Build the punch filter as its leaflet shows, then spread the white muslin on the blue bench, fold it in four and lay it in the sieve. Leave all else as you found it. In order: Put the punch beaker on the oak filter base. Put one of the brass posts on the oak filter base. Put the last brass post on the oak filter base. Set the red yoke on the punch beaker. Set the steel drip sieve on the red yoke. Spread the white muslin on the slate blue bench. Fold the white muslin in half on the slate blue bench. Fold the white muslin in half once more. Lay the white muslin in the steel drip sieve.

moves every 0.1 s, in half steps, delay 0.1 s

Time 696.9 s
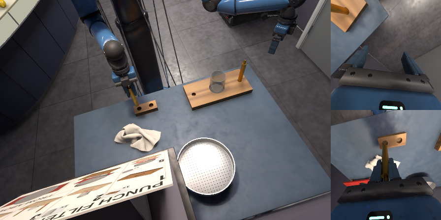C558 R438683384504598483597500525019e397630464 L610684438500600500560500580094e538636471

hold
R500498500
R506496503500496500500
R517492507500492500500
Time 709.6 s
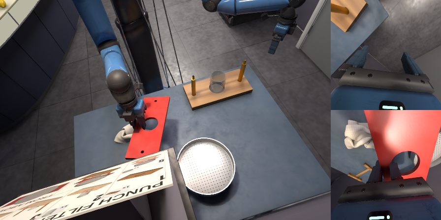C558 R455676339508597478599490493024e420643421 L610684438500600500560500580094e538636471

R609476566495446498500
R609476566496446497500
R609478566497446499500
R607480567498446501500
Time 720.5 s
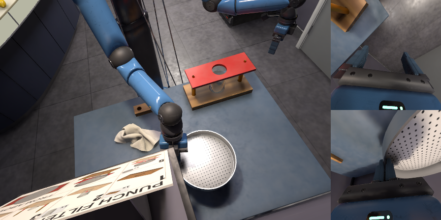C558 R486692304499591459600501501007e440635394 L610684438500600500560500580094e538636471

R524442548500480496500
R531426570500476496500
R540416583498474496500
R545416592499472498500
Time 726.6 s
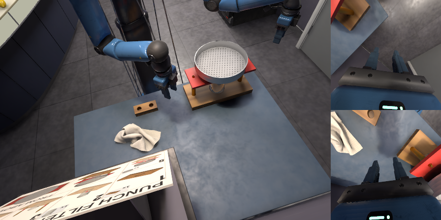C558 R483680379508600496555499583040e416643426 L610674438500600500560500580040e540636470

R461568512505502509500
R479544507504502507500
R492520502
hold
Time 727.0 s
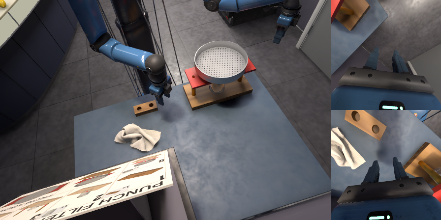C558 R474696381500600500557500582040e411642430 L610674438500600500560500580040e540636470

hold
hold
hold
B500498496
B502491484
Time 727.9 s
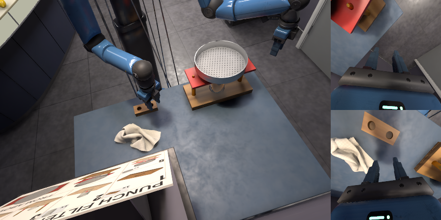C558 R458696374500600500566501575040e402642429 L600674415500600499569501573040e534636458

B505465435
B505468440
B504474450
B503482464
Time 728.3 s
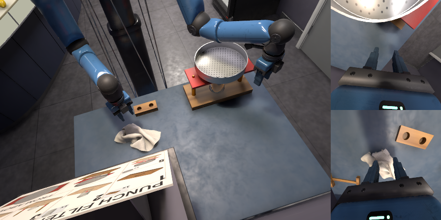C558 R430697364500600500578499563040e384642429 L577674380500600500580499560040e519636432

B501491481
hold
hold
hold
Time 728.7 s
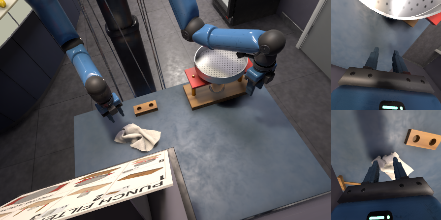C558 R419696363501600500582500557040e377642431 L567674369501600500584499554040e513636424

hold
hold
hold
R498506501 L498504501
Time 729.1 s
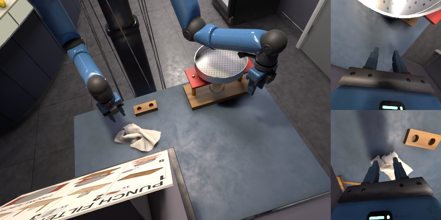C558 R420696363500600500582500557040e378642431 L568674369500600500584500554040e513636424

R501518502e500518500 L501520502e500518500
R503532501e500536500 L503534501e500536500
R502536499e500542500 L503536501e502542499
R501526497e500532500 L502526499e502530499
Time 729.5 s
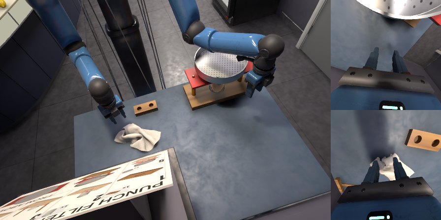C558 R420702363500600500582500557040e377646431 L568679370500600500584500555040e513640424

R499514498e500516500 L497514499e500516500
R498504501 L497502499
hold
hold
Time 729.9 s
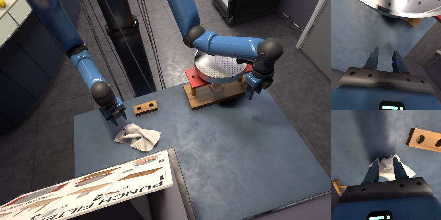C558 R420704363500600500582500557040e378650431 L568682369500600500584500555040e513644424

hold
R500498500 L486502491500506500500
R500498500 L466504480500514500500
L438508465500522500500
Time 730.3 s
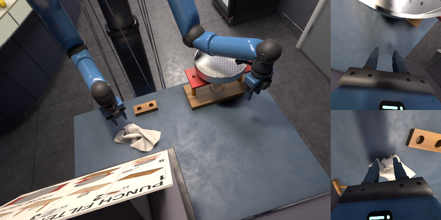C558 R420704363500600500582500557040e378650431 L566682368500600500586500552040e512644424

L412512455500530500500
L394516451500536500500
L386518453501540502500
L384520458501542502500
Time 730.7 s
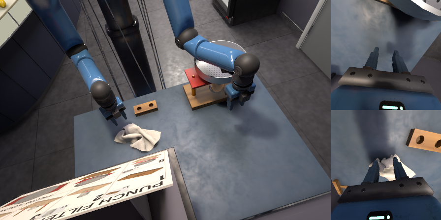C558 R420704363500600500582500557040e378650431 L546685358500600500595500530040e505646424

L382520464500542500500
L381520469498544501500
L378520473499548503500
L379522479499550503500
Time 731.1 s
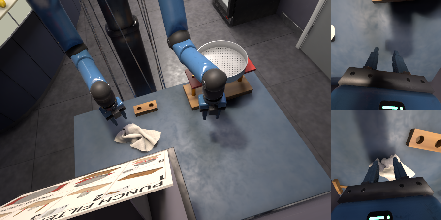C558 R420704363500600500582500557040e378650431 L520690350500600500600500497040e496647425

L379524482498550501500
L378526489500552500500
L376526494501554502500
L377528500499556503500
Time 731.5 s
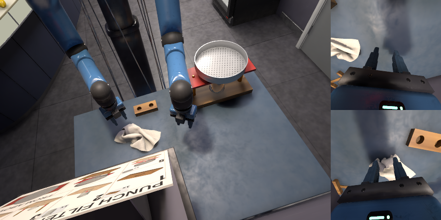C558 R420704363500600500582500557040e378650431 L496695347501600500593499463040e490648426

L380530506498558501500
L386534512498560501500
L397534515499558503500
L430530513501544502500
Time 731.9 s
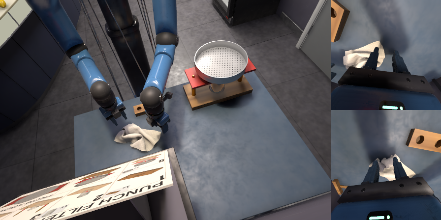C558 R420704363500600500582500557040e378650431 L467702349501600500564500423040e484648427

L463524507501530502500
L485512501
L496504500498504501500
L500500500
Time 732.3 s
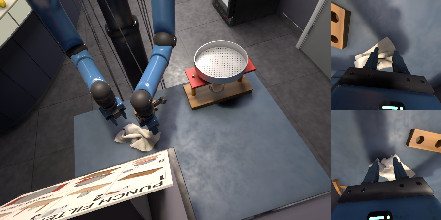C558 R420704363500600500582500557040e378650431 L459707350500600500549500413040e482648427

hold
hold
hold
L502518499
L503542501500498500500
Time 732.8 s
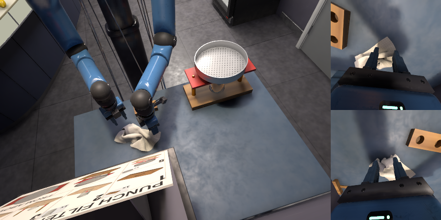C558 R420704363500600500582500557040e378650431 L459707350500600500549500413040e482648427

L503564501
L502574499
L502560499
L501536502
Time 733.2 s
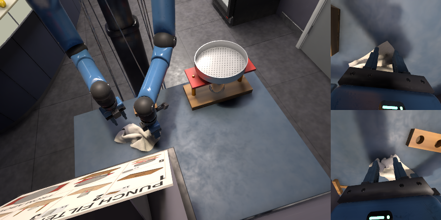C558 R420704363500600500582500557040e378650431 L460719350500600500549500413040e481648426

L501516502
hold
L501506502501498502490
L501506502500498500490
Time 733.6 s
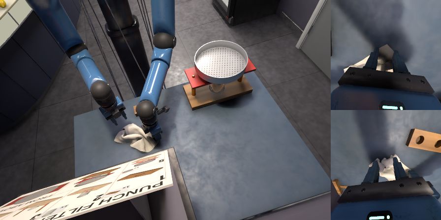C558 R420704363500600500582500557040e378650431 L460724350500600500549500413040e481647425

L501506502502500499490
hold
L499506503500500500490
L500506504500500500490
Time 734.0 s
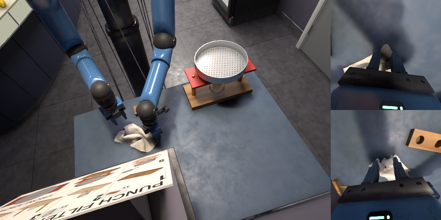C558 R420704363500600500582500557040e378650431 L460724350500600500550500413030e481647425

L500506504500500500490
L499506503502500499490
L501506502502500499490
L501506502500500500490
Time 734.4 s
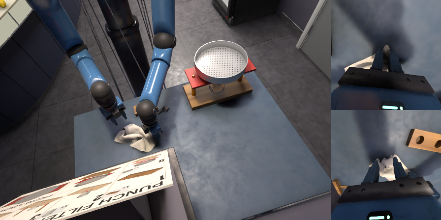C558 R420704363500600500582500557040e378650431 L460724350500600500550500413020e481647425

L501506502500500500494
L501506502500500500495
hold
hold
hold
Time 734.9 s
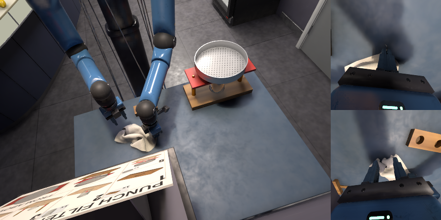C558 R420704363500600500582500557040e378650431 L460724350500600500550500413002e481647425

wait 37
L514496501
L527486499
L538480498502500499500
L546482498
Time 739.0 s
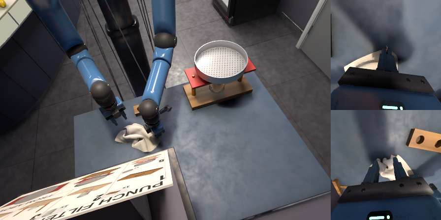C558 R420704363500600500582500557040e378650431 L464722350500600500550500413002e482648426

L552488499
L554494498
L555496497
L554496496
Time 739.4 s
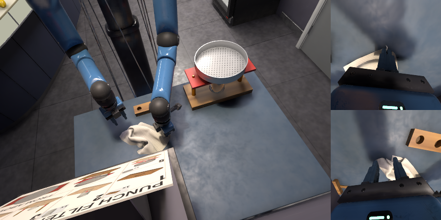C558 R420704363500600500582500557040e378650431 L475720350500600501550501413002e485648427

L548496497
L538498498
L521500500
hold
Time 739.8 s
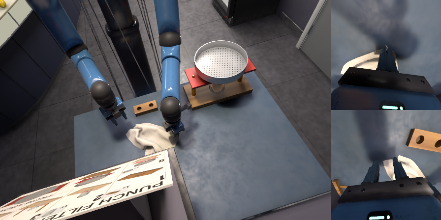C558 R420704363500600500582500557040e378650431 L485719349500600501550501413002e487648427

hold
hold
R503500496500488500500
R509502491500474500500
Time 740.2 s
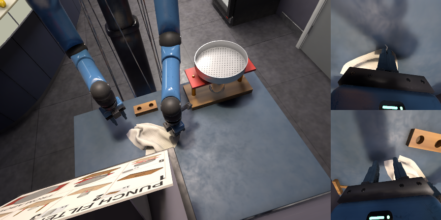C558 R420704363500600500581500558040e378650431 L485719349500600501550500413002e487648428

R519506476500456500500
R529510461500438500500
R539510450500426500500 L502500499
R545508444500422500500
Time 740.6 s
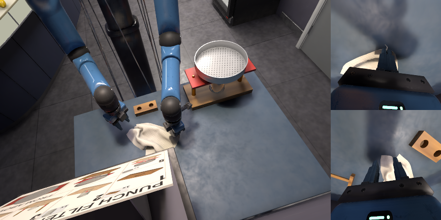C558 R425706357500600500554500584040e381651425 L485719349500600501550500413002e487648428

R548506442500422500500
R552506440500422500500
R553504437500422500500
R553504437499422498500
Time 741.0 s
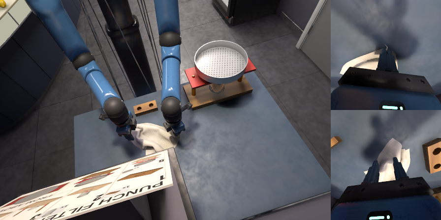C558 R436708344500600501497499600040e390650411 L485719349500600501550500413002e487648427

R555502438499422498500
R555500438500422500500
R553500442500424500500
R548502449499430498500
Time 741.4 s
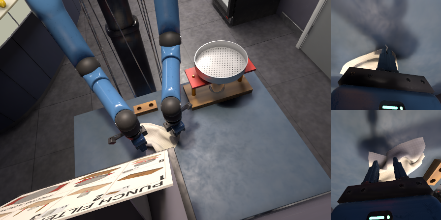C558 R448708330500600501441499581040e401646396 L485719349500600501550500413002e487648427

R534502466499448498500
R516504482497468499500
R504502495497484499500
L498498501
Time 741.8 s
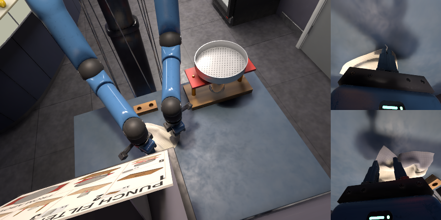C558 R454709324500600500418499557040e408641388 L485719349500600501550500413002e487648427

R500498500
hold
hold
R499518498500504500500
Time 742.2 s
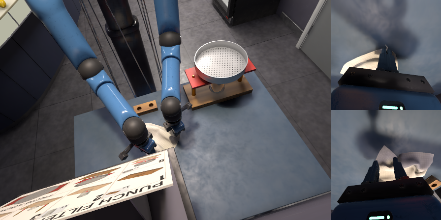C558 R454709323500600500417500555040e408641388 L485719349500600501550500413002e487648427

R498536496500508500500
R495554496500510500500
R495564496500510500500
R497552499
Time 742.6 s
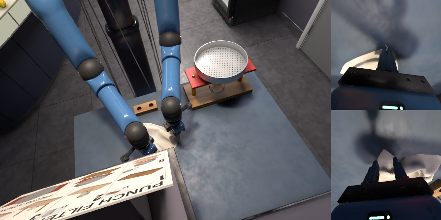C558 R454718323500600500420500560040e409640386 L485719349500600501550500413002e487648427

R500530500
R500514500500500500500
hold
R498506501500500500490
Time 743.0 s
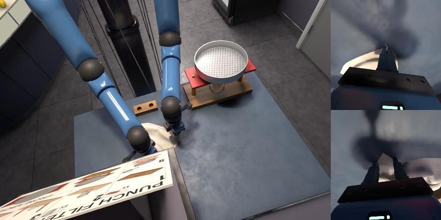C558 R454724322500600500421500561040e410639384 L485719349500600501550500413002e487648427

R498506501500500500490
R499506503501500502490
hold
R498506501500500500490
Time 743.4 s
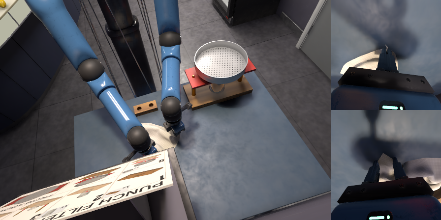C558 R454724322500600500421500561032e410639384 L485719349500600501550500413002e487648427

R496506502500500500490
R496506502500500500490
R496506502501500502490
R498506501501500502490
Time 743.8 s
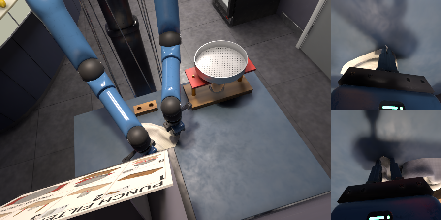C558 R454724322500600500421500561021e410639384 L485719349500600501550500413002e487648427

R498506501500500500490
R499506503500500500492
R497506504500500500495
hold
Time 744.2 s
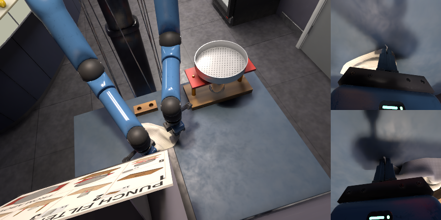C558 R454724322500600500421500562002e410639384 L485719349500600501550500413002e487648427

R498506501501500502495
hold
hold
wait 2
R496494505497498499500 L504488498497512499500
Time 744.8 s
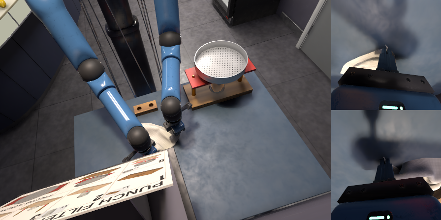C558 R454724322500600500421500562002e410638383 L485719349500600501550500413002e487648427

R492478507495496498500 L507474496493524499500
R490456510492496498500 L508462498492532498500
R487442514492494498500 L507452501491540496500
R485440519490494499500 L507448501491544496500
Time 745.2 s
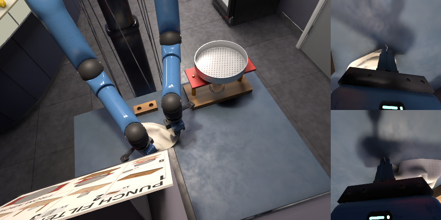C558 R453719323501600496420503560002e407642389 L486714348501600497536497407002e488649430

R484440520490494499500 L505448502490542494500
R483442523490494499500 L504450500492540493500
R484444525490494499500 L502452504492538493500
R485446526490496499500 L499452507492536493500
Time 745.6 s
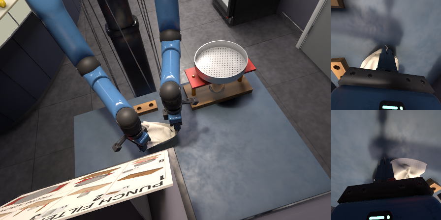C558 R449706328503599489417509556002e400647399 L488703349503599489504489401002e488650435

R484446529492496498500 L497452511493536490500
R483446532493494499500 L499454514493534490500
R481448533491496500500 L498454517492530493500
R482450535490496499500 L496456518492526493500
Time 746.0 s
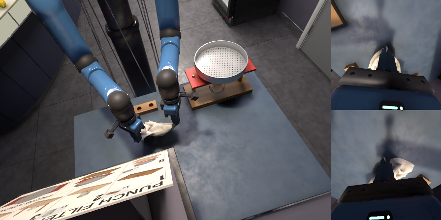C558 R446694334505598482416514552002e394649407 L487692351505598482476483404002e488650440

R482452535492496498500 L494456519493522492500
R483452536493498499500 L492456523493518492500
R482454537493498499500 L489456526492516493500
R481456540492498498500 L486460533493514495500
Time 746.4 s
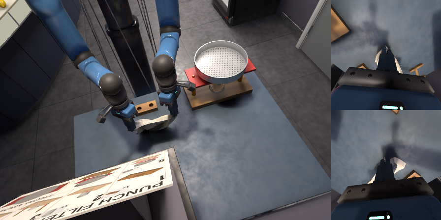C558 R442683341507597475415519549002e389650414 L486682355507597475459480411002e488651445

R482458542492498498500 L483460536494512494500
R481460544493498499500 L482462539495508496500
R479462545493500499500 L483464541494506497500
R478466548495500498500 L481468544495504498500
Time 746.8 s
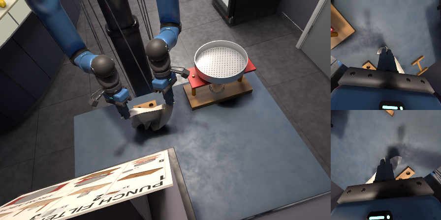C558 R437673351509595469414523546002e383651422 L483673363508595469450477416002e489651453

R479470550495500498500 L480470547495500498500
R479474550 L479474550
R478478548497500499500 L479478550497500499500
R482486539 L481484540497500499500
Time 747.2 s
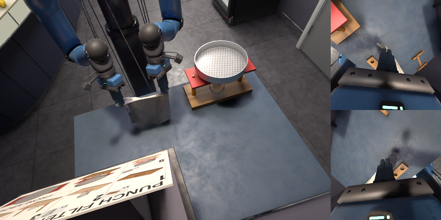C558 R433666361510593465415526545002e375650429 L478666373509593465449475418002e491650461

R487492527 L486490528
R493496513500500500500 L494496515
L499500503
hold
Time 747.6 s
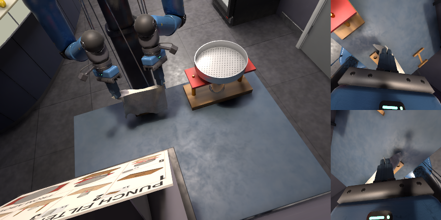C558 R430664368510593464415526545002e370649432 L475664380510593464449474418002e494649466

hold
R502510487 L502510487
R506522474 L506522474
R511534458503500501500 L511532458503500501500
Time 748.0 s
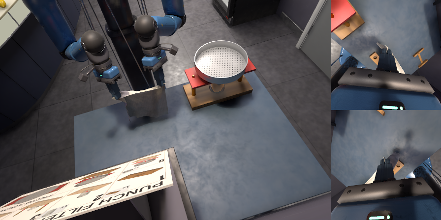C558 R430665367510593464415526545002e370649432 L476665379509593464449474418002e494649465

R514542447504500503500 L516540446
R515544440504500503500 L518546440505500502500
R516544441505500502500 L517546443507500501500
R515546444507500501500 L515546444505500502500
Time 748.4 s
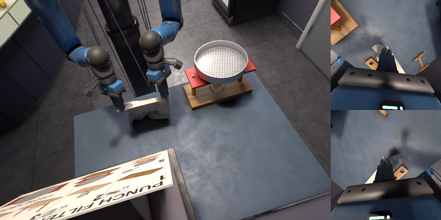C558 R433674356508594467414524546002e377650428 L479674368509594467449476417002e490650459

R513546448507500501500 L513546448506500503500
R513548448508500502500 L514548449508500502500
R514550449510500501500 L514550449510500501500
R514550449511500503500 L514550449511500503500
